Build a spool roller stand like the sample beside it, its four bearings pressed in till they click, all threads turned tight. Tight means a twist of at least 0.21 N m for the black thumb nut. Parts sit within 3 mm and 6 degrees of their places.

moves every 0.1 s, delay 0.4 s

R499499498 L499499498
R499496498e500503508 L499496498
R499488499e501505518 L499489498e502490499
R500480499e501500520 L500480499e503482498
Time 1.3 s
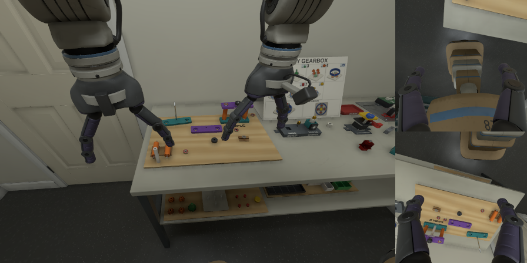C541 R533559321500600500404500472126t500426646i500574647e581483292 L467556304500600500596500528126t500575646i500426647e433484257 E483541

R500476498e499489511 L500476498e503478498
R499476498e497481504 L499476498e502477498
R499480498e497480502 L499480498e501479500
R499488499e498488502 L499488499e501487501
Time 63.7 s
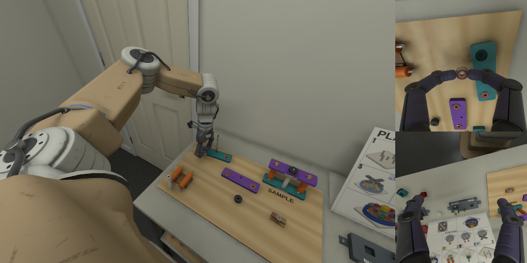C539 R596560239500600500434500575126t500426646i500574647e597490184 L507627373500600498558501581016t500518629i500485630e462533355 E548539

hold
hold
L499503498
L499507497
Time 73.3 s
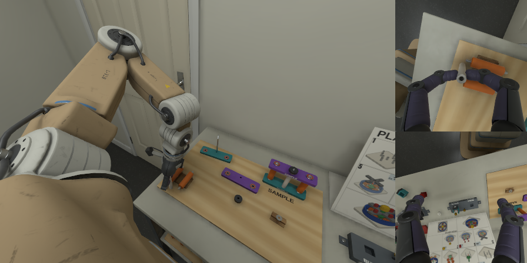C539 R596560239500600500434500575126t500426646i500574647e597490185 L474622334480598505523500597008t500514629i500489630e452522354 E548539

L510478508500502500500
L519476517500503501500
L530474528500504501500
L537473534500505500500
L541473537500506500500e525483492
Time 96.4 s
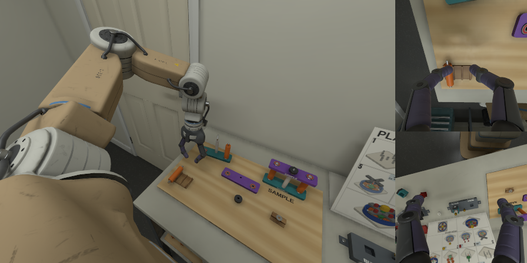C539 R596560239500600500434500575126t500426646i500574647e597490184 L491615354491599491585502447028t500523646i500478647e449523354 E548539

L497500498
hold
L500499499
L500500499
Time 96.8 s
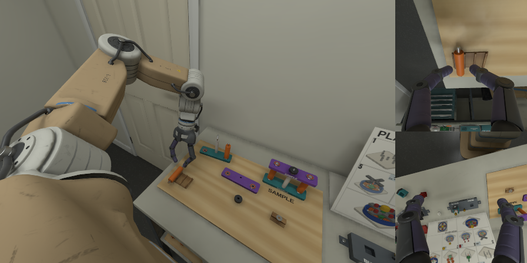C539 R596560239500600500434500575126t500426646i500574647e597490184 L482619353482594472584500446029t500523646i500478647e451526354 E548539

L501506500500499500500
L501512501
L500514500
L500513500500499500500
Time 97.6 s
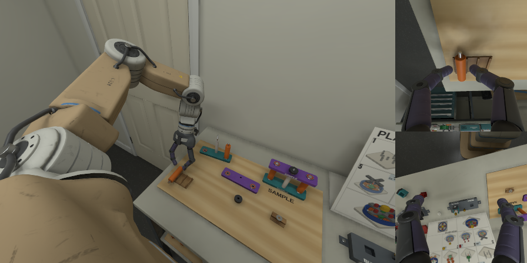C539 R596560239500600500434500575126t500426646i500574647e597490184 L482624353482594471584500446029t500523646i500478647e452529355 E548539

L500501498
hold
hold
L500499499
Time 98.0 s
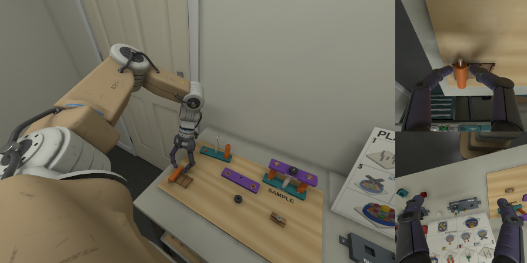C539 R596560239500600500434500575126t500426646i500574647e597490184 L482629354482594471585500447029t500523646i500478647e454531355 E548539

hold
L499498497500501500500
L498498496
L498498497
hold
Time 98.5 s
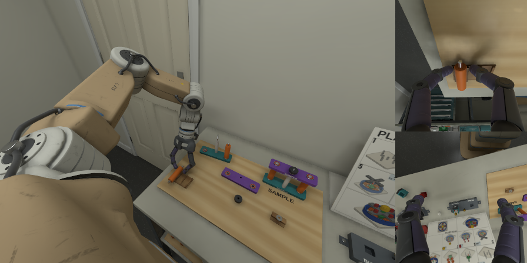C539 R596560239500600500434500575126t500426646i500574647e597490184 L482630353482594471585500447029t500523646i500478647e453533356 E548539

hold
hold
hold
L500498498
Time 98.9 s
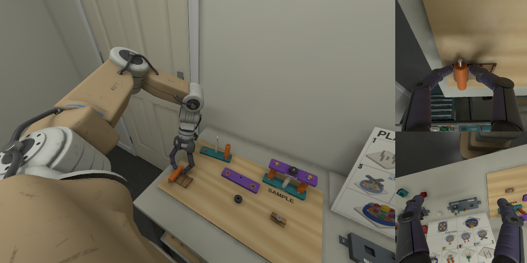C539 R596560239500600500434500575126t500426646i500574647e597490184 L481630353482594471584500446029t500523646i500478647e453533356 E548539

hold
L501498498
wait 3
Lt500495500i500505500
hold
Lt500494500i500506500
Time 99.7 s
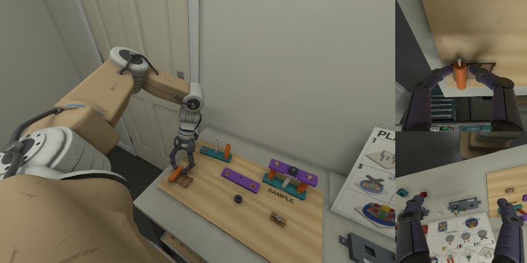C539 R596560239500600500434500575126t500426646i500574647e597490184 L482630353482594471584500446029t500523646i500478647e453533356 E548539

Lt500495500i500500499
Lt500494498i500510497
Lt500493497i500512496
Li500513496
Lt500493497i500513496
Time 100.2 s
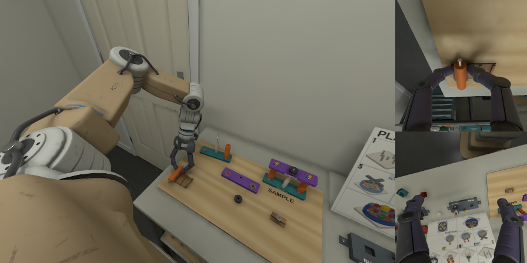C539 R596560239500600500434500575126t500426646i500574647e597490184 L482629353482594471584500446020t500518646i500481647e453533356 E548539

Lt500492497i500514495
Lt500491497i500515495
Lt500490496i500516494
L500495499i500517494
L500488499t500489496i500519493
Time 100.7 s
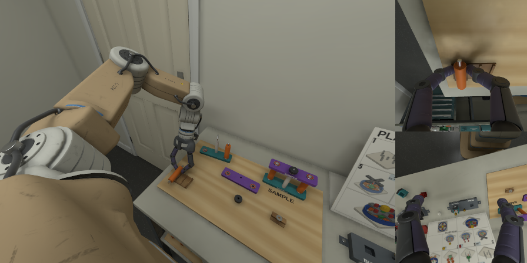C539 R596560239500600500434500575126t500426646i500574647e597490184 L482629353482594471584500446017t500516646i500482646e453533356 E548539

L501484500501493501500t500488495i500520492
L502485503502480501500t500487495i500520492
L504489504502470502500t500486494i500521491
L504491505501467502500t500485493i500523490
L504492506500465503500t500484493i500524489
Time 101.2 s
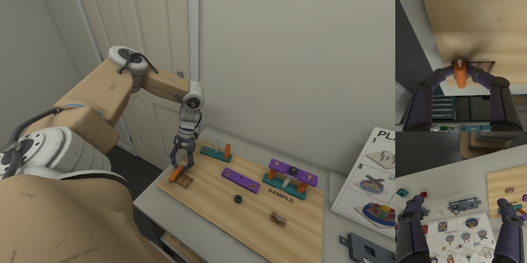C539 R596560239500600500434500575126t500426646i500574647e597490184 L482627353482594471584500446016t500515646i500483646e452532355 E548539

L504493506499466503500i500525489
L505494505499466503500t500483492i500526488
L505494505498466504500t500482492i500527487
L505493505496466504500i500528486
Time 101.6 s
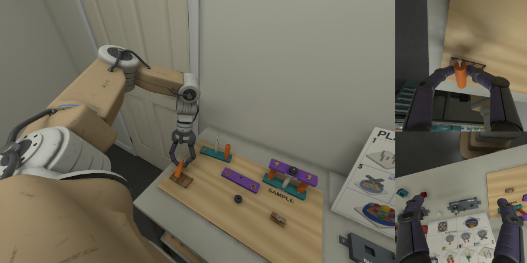C539 R596560239500600500434500575126t500426646i500574647e597490184 L484623355491594468598503481016t500515646i500483646e447532355 E548539

L505493505495467504500t500481491i500529486
L505494506494467504500t500480491i500530485e494502500
L505494506493467504500t500479490i500531484e495501499
L505494506493467505500t500479489i500532483
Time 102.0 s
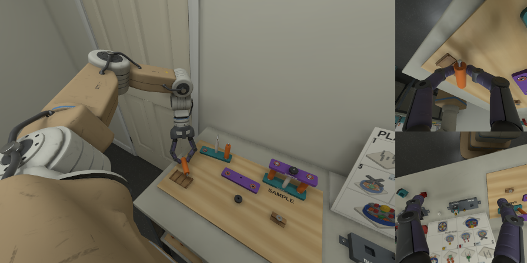C539 R596560239500600500434500575126t500426646i500574647e597490184 L486621358504594465594508532015t500515645i500483646e442534355 E548539

L505494505492468505500t500478489i500534482
L505494505490467505500
L505495506489467505500t500477488i500536480
L505495506488468506500
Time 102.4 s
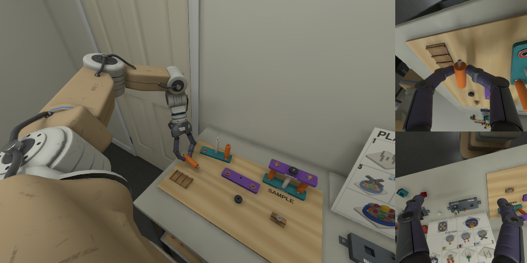C539 R596560239500600500434500575126t500426646i500574647e597490184 L489619361517591461567518572015t500515645i500483646e438535354 E548539

L505494505487468506500t500475487i500537478
L505494506486469505500t500474486i500538477
L506494506485469505500i500539477
L506495506484470506500t500473485i500540475
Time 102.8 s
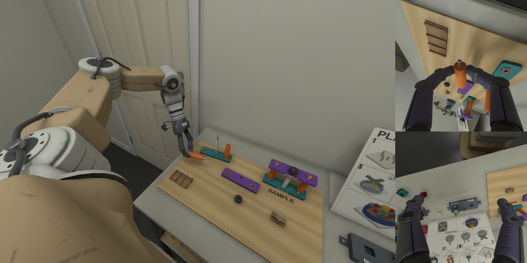C539 R596560239500600500434500575126t500426646i500574647e597490184 L491617364529587460526534591015t500515645i500483646e435538354 E548539

L505495505483471506500
L505495505482472506500t500472484i500542473
L505494505481472506500
L506494506481472506500t500471483i500544471
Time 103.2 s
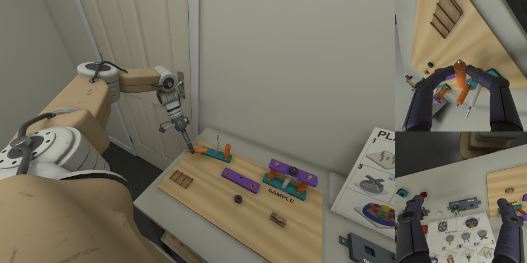C539 R596560239500600500434500575126t500426646i500574647e597490184 L494615367541581458481552583015t500515645i500483646e434540353 E548539

L505495506480473506500
L505495505479474506500t500470482i500545469
L506495505478475506500t500469481i500546468
L506495506477475506500
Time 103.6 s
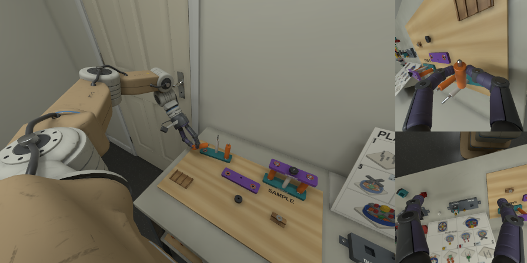C539 R596560239500600500434500575126t500426646i500574647e597490184 L497613370551574457446567550014t500514645i500483646e434543353 E548539

L506496506476475506500t500468480i500547466e505507501
L506496505476476506500t500467480i500548465
L505495505475477506500t500467479i500549463
L505495505474478505500e510509502
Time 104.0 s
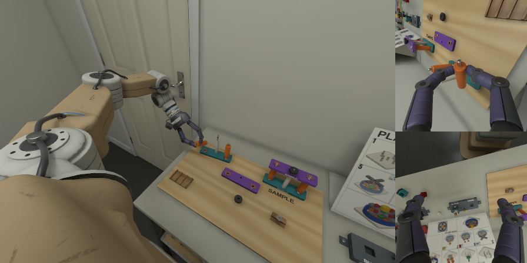C539 R596560239500600500434500575126t500426646i500574647e597490184 L499612373561566457428569504014t500514645i500483646e435546354 E548539

L506496505473479505500t500466477i500550461e512508502
L507496505473481505500e517507503
L506497505472481506500t500465477i500551459
L506498506474483505500i500552458
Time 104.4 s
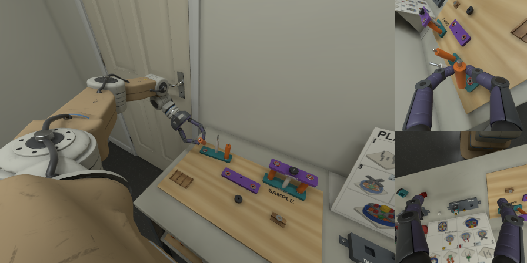C539 R596560239500600500434500575126t500426646i500574647e597490184 L502610376571557458429555456014t500514645i500483646e436549354 E548539

L506500505477486504500t500464476i500553457
L505500503484491503500t500464475i500553455
hold
L500499499499499500500t500467479i500550462
